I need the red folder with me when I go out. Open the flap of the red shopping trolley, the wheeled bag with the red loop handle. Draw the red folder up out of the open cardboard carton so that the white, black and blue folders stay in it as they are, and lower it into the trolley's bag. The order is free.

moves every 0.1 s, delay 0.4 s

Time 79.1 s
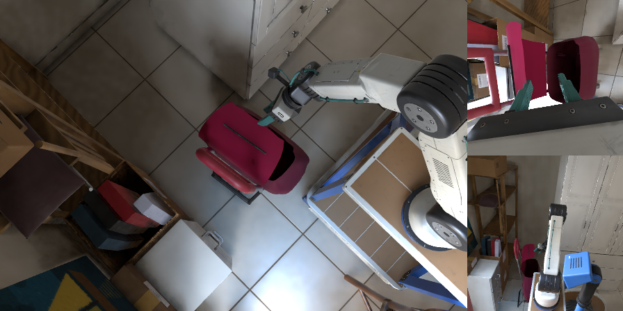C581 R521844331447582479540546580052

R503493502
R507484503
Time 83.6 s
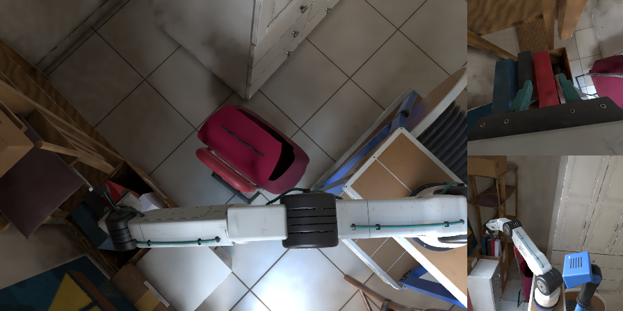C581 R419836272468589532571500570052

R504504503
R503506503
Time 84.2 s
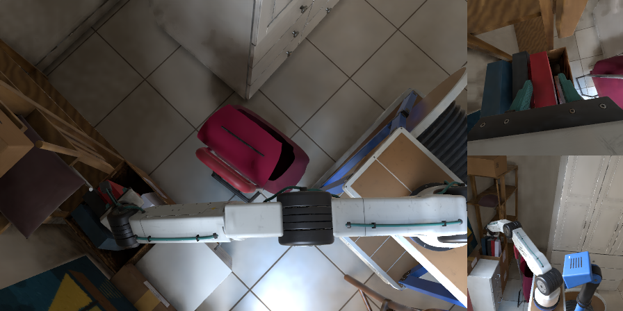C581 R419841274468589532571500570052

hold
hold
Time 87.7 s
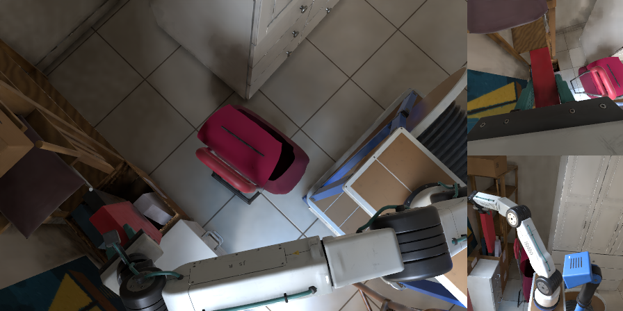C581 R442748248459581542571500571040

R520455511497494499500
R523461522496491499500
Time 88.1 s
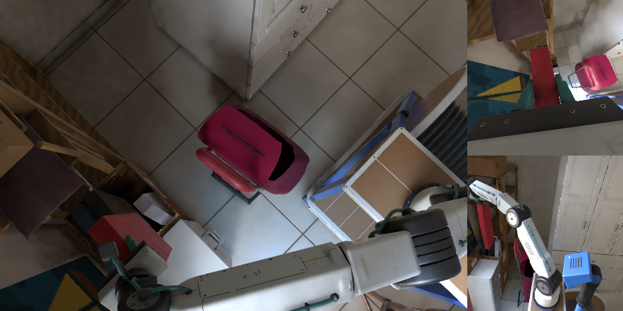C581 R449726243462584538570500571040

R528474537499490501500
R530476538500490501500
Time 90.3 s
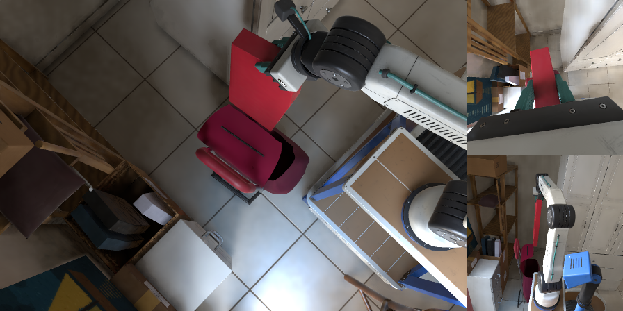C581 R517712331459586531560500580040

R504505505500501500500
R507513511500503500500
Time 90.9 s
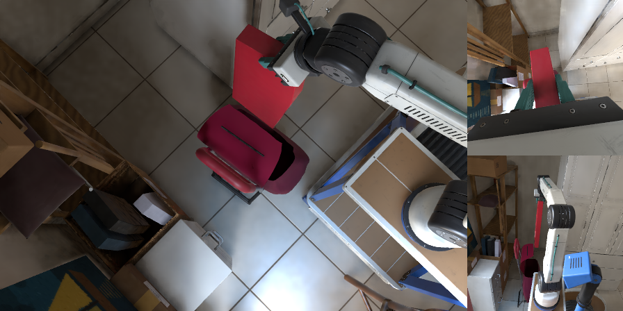C581 R518715333460586532562500578040

R513547515498505501500
R511549510498504501500
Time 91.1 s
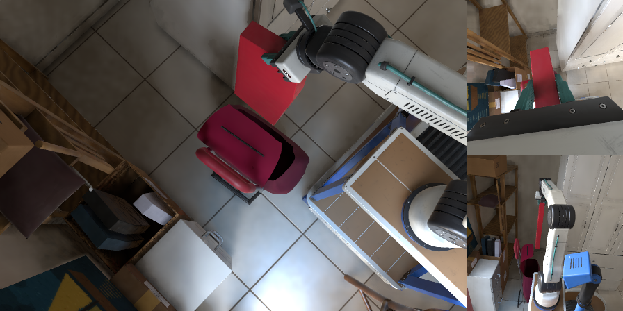C581 R520720337460586533565501576040

R511549502498503500500
R510550495498501500500
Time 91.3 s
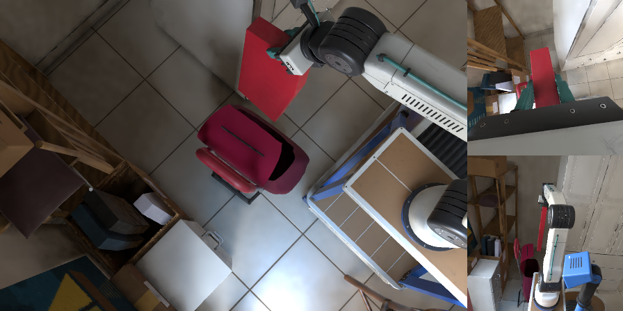C581 R523729343461586534568502573040

R509547488498500501500
R509543483498499501500
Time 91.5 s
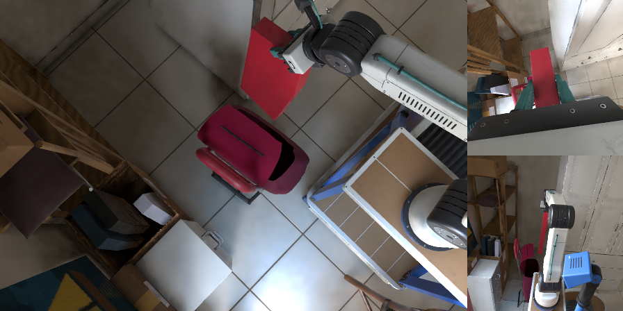C581 R526740347461585535571504570040

R509539480498499501500
R509537478499498501500
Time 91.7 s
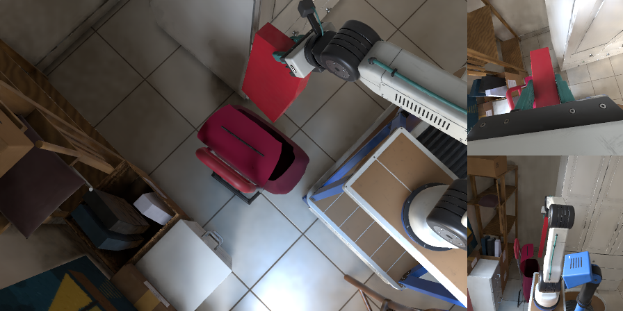C581 R528751348461585535572505569040

R508536477
R508535477500498501500
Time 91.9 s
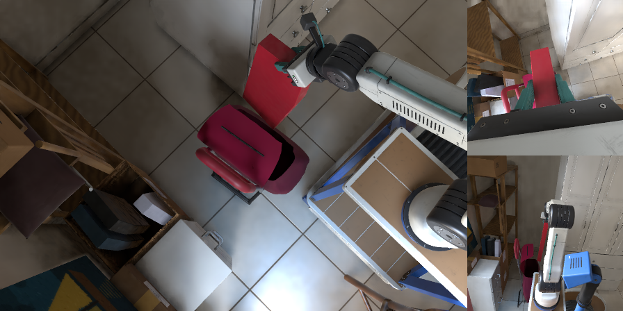C581 R530762345459585534572507569040

R509534478500497502500
R509534479501497502500
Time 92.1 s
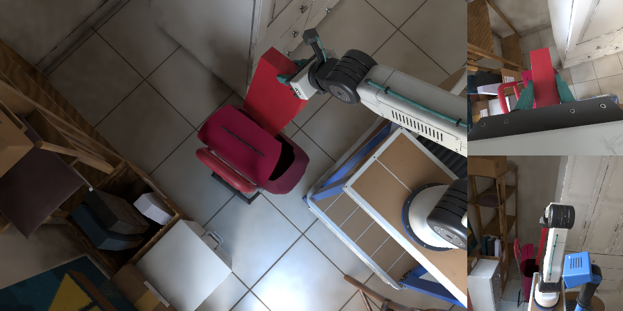C581 R532771341458584533572509569040

R507536484502497502500
R505539488503497502500
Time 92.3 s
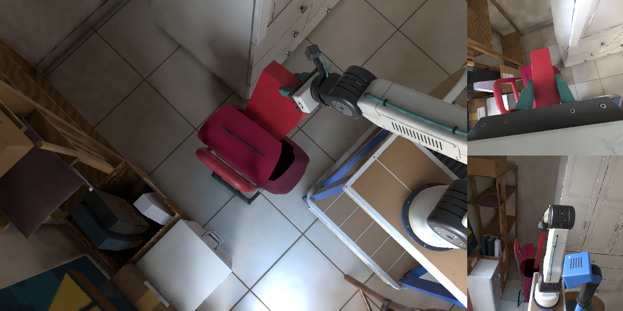C581 R534780336456584533571509570040

R501539493503497503500
R497539498502497503500
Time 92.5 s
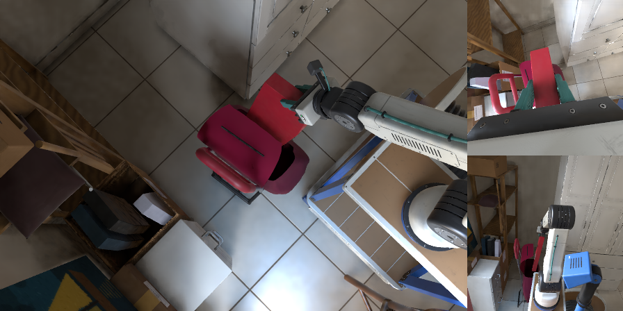C581 R535788331453582533569511572040

R493540502501497502500
R491539505499497502500
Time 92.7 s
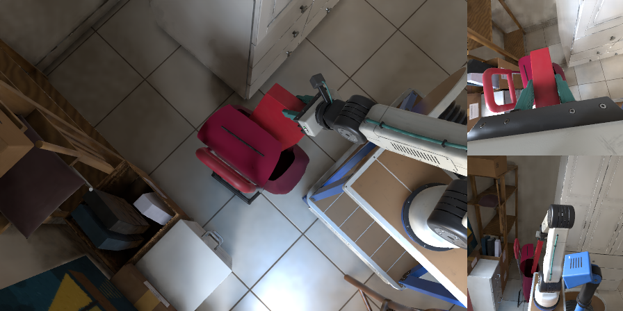C581 R537796328450580534567510574040

R492539507498498501500
R492539509496499499500
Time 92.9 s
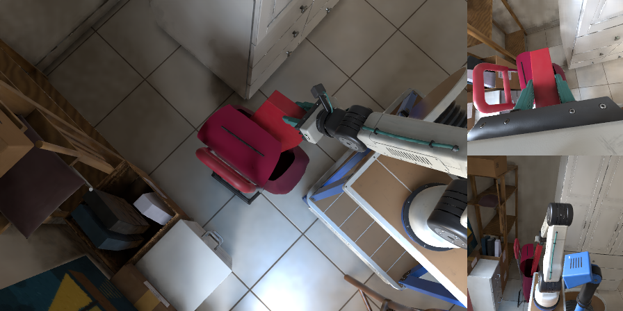C581 R537805326447577536565510575040

R493539509495499498500
R494539508495499499500
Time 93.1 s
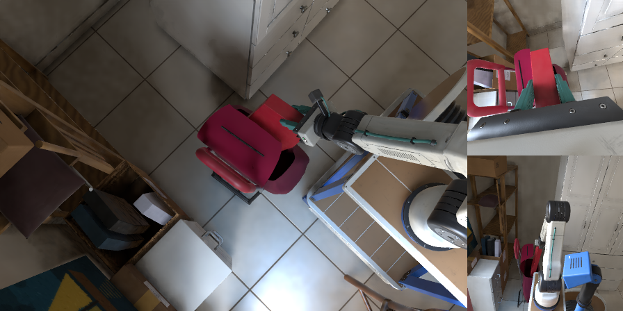C581 R536814327444575535563510577040

R496539507495500498500
R496539505495500497500
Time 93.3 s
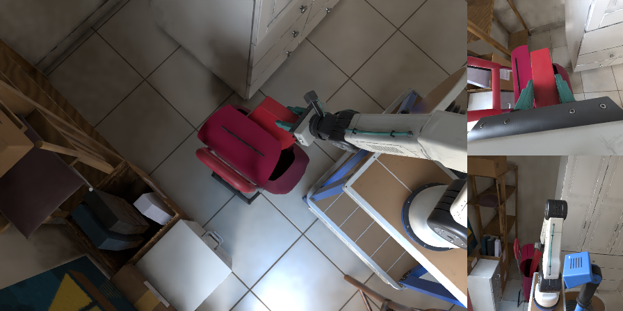C581 R534823328442575533561513578040

R497538503496500497500
R497538501496500498500
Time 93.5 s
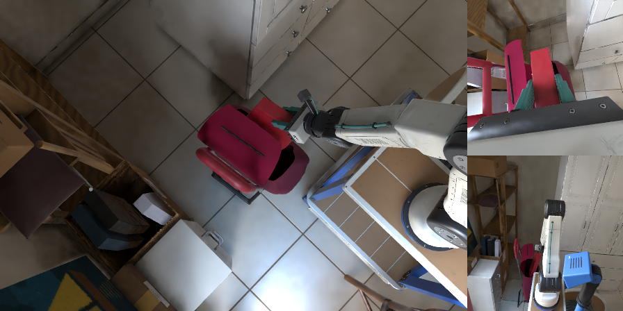C581 R532832330443577530561515578040

R497536498496499498500
R498535496497499497500
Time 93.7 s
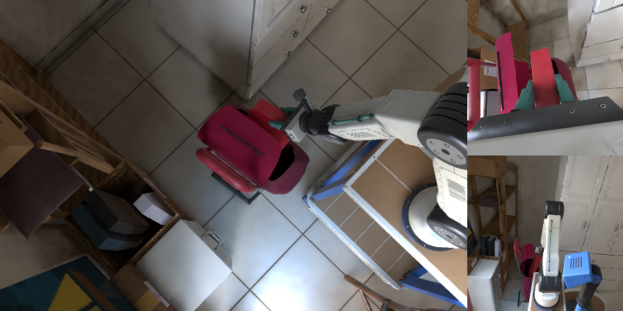C581 R531841332444579526561517577040

R498534495499499496500
R498533493499498497500
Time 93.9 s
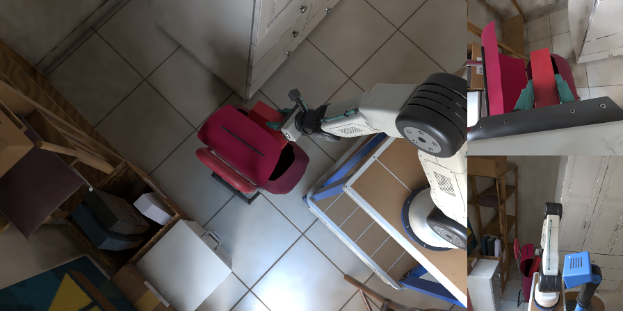C581 R530850333446581524561518577040

R498531492499498498500
R499530491500498497500
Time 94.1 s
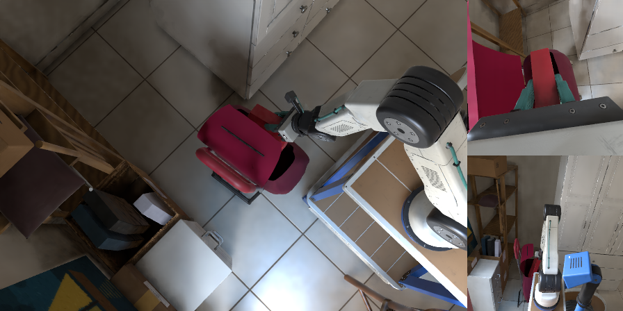C581 R529859333447582521561520577040

R498527490501498496500
R499525489501498497500
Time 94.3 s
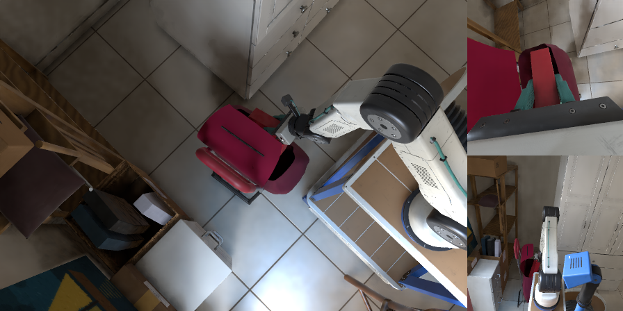C581 R528867332450584521561518577040

R500521491501498498500
R501517491501498497500
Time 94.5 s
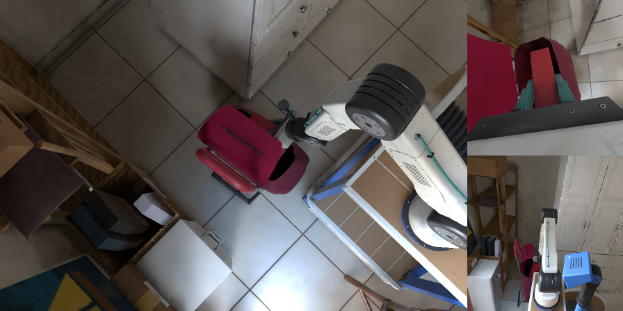C581 R528875330451585520560517578040

R501512493501498497500
R501510494501498499500
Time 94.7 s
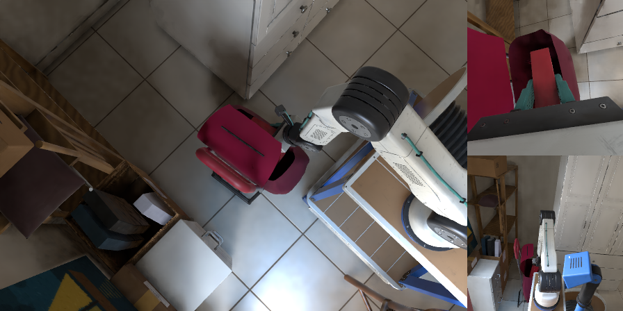C581 R527881328453586520560514579040

R501509496501499500500
R501508497500500499500
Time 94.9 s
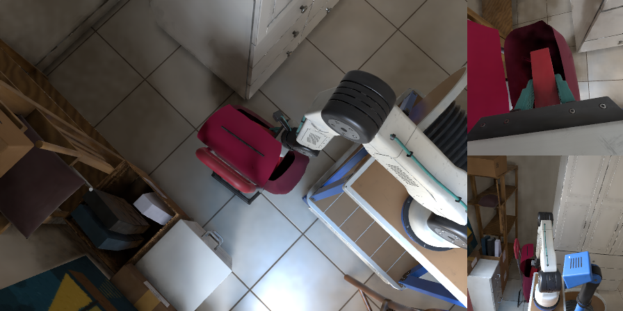C581 R527886326454586521559511580040

R500507498
R500506499
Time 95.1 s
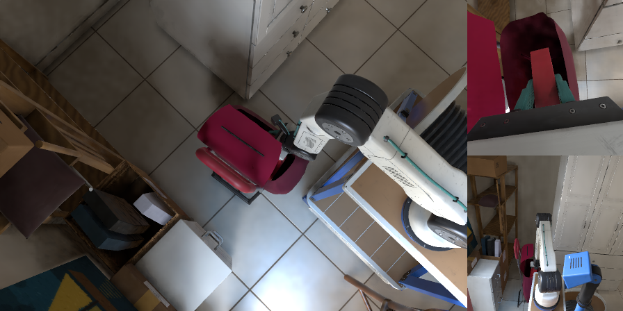C581 R527890324456587522558509581040

R500505499
R500504499
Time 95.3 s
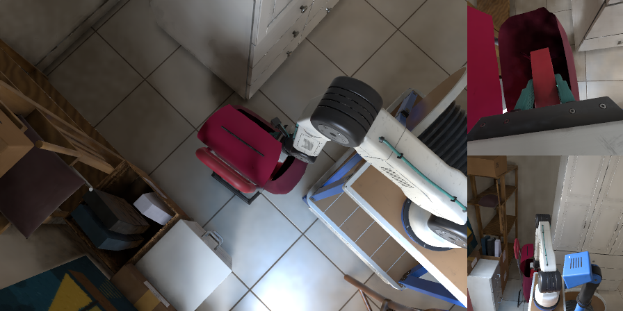C581 R528892324456587523557507582040

hold
hold
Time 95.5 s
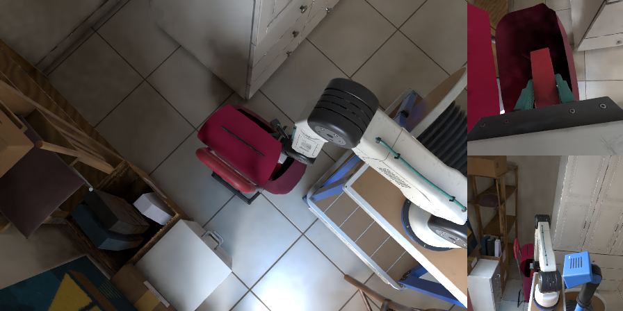C581 R528894323457587523557506582040

R500501499498500500513
hold
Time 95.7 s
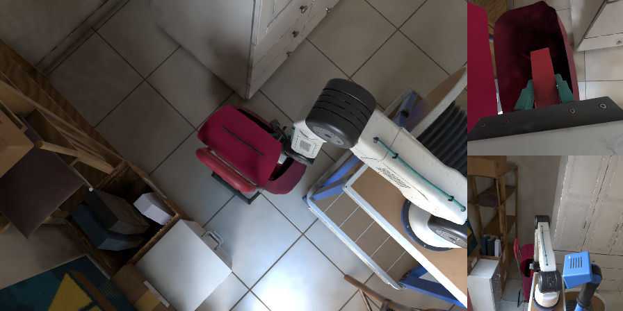C581 R527895323457587524557506582040

hold
hold
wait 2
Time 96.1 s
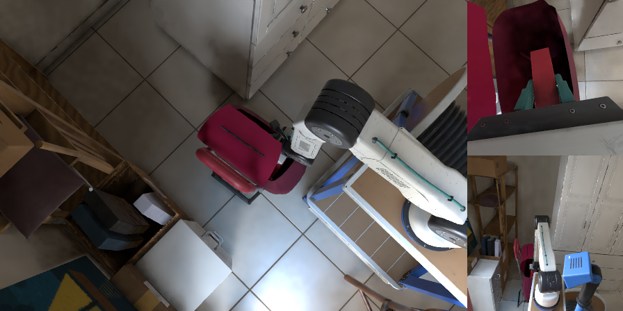C581 R527895323457587524557506582040

R501499500
R504493499
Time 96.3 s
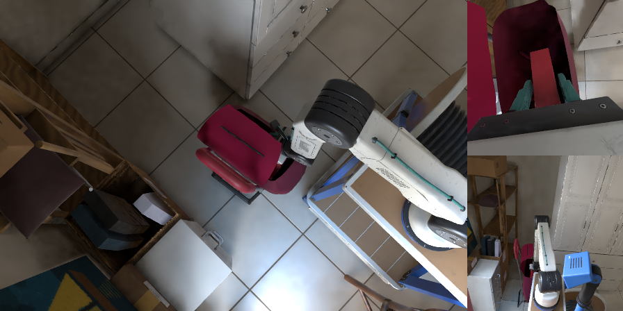C581 R527896323457587523557506582053

R506485497
R509480495
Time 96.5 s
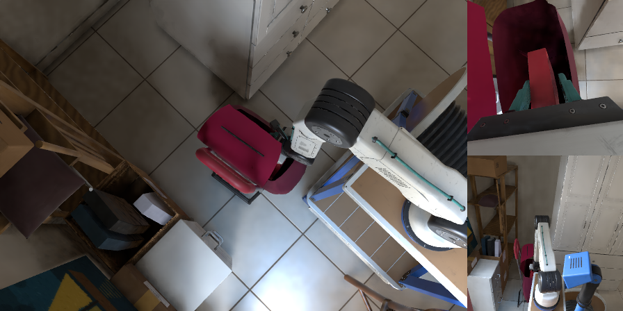C581 R527896323457588522557507582053

R510478496
R513477500
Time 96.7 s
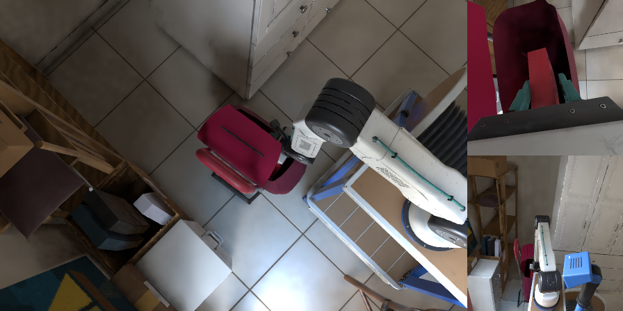C581 R528895323457588522557507582053

R516475505
R521472512
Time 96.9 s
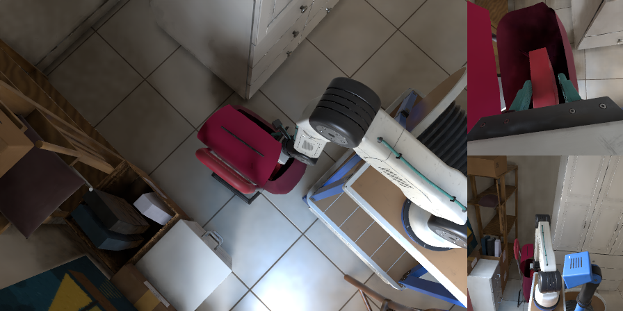C581 R529891322457588522557507582053

R525470518
R526469520
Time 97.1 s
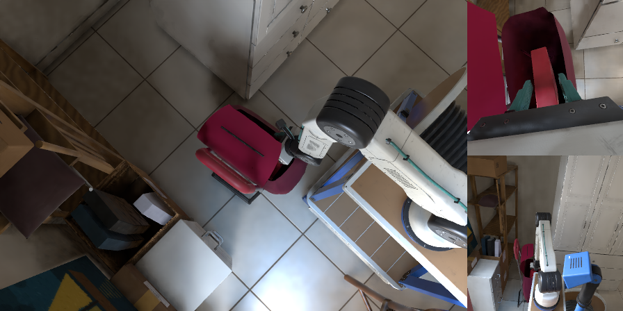C581 R532886321457588522557507582053

R525471518
R519478514
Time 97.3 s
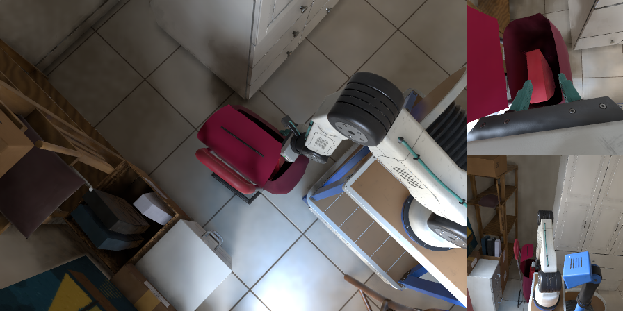C581 R536880323457588522557507582053

R512486509
R506493505
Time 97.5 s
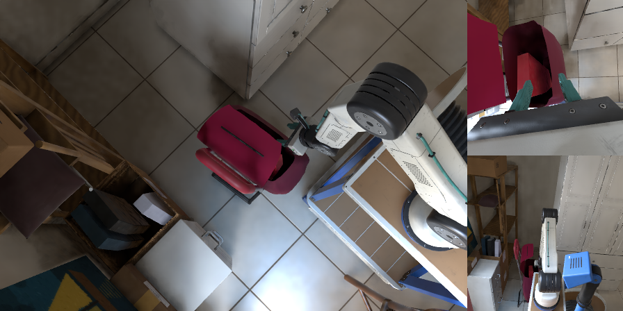C581 R542873328457587522557507582053

hold
hold
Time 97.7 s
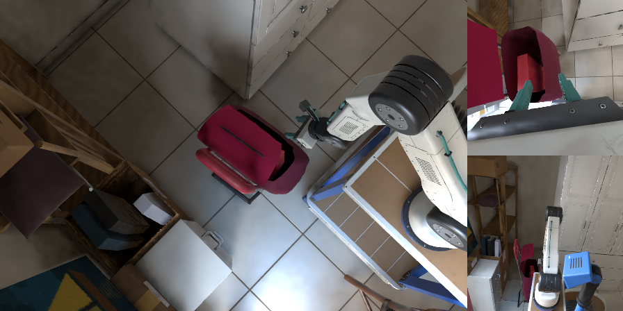C581 R547867331457587522557507582053

hold
hold
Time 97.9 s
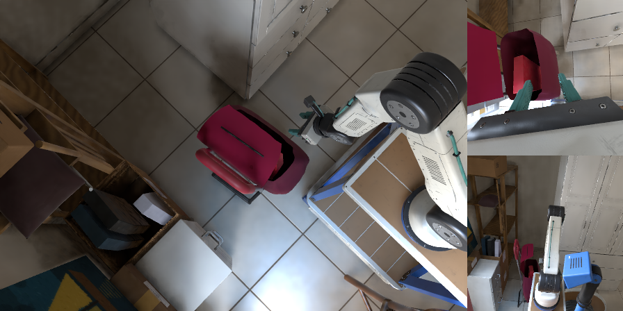C581 R549865333457588522557507582053

hold
hold
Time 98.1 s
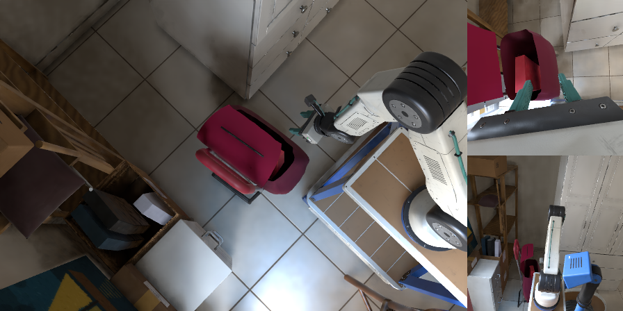C581 R549864333457588522557507582053

hold
hold
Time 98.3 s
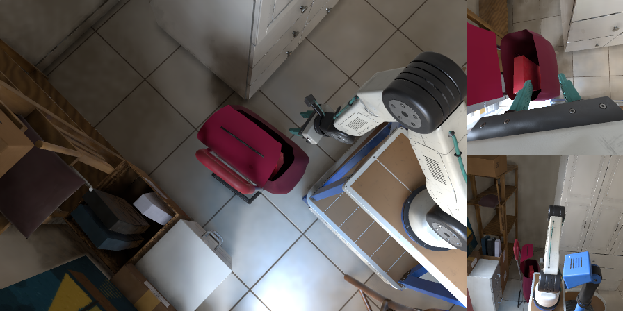C581 R549864333457588522557507582053

hold
hold
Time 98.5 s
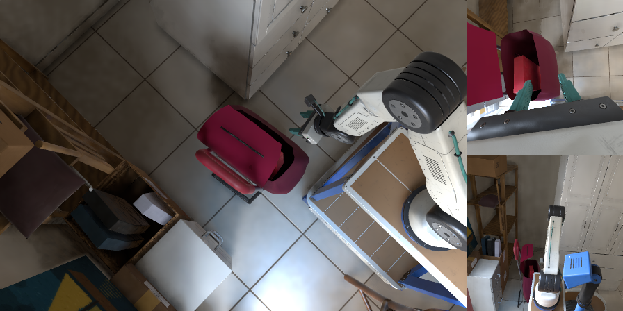C581 R549864333457588522557507582053

hold
hold
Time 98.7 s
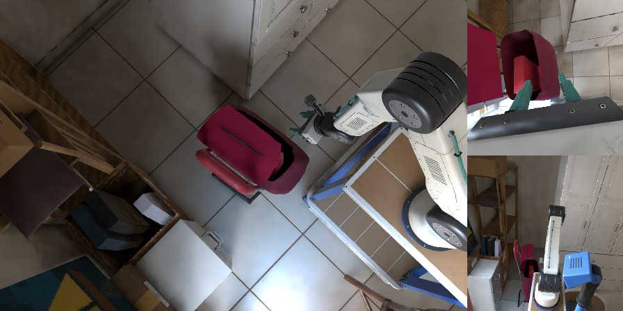C581 R549864333457588522557507582053

hold
hold
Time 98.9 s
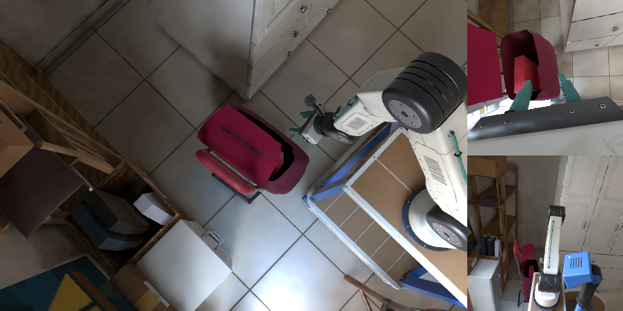C581 R549864333457588522557507582053

hold
hold
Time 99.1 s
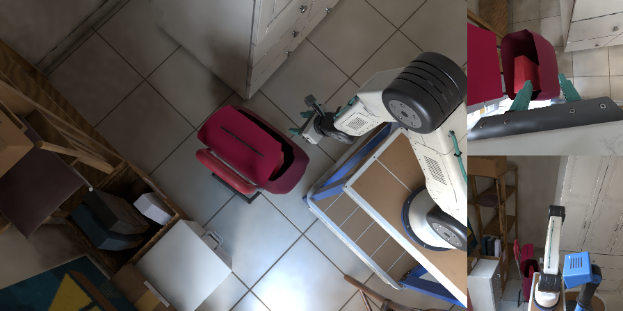C581 R549864333457588522557507582053

hold
hold
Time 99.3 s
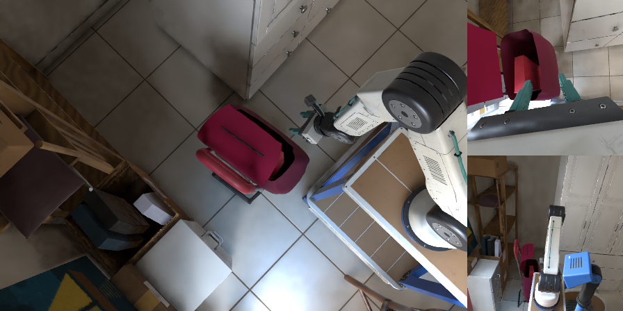C581 R549864333457588522557507582053

done
